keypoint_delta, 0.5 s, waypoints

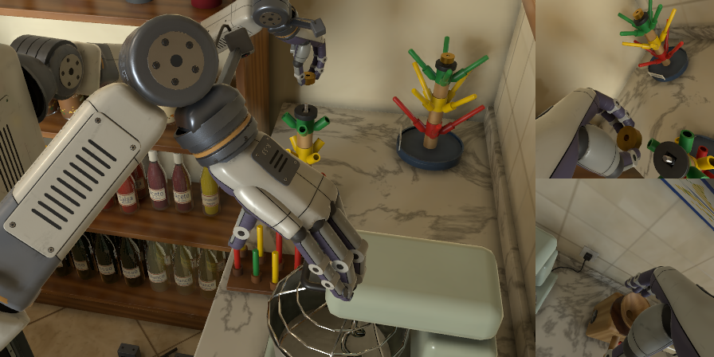R 20 414 393, 0 100 0, 93 0 -36, 96, tips 15 -12 123, 21 106 124, 4 106 125, -13 107 122, -28 104 102. L 81 631 1134, 0 100 1, -66 1 -75, 25, tips 15 -27 124, 24 -66 126, 6 -67 125, -10 -43 56, -22 -41 51. Base. Camera 969, -1 63 78, 100 1 0

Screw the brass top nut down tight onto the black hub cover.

R500500500 L496498461509500509490501487t501484496i499509498m500507497r500501500l501501501 B500500500
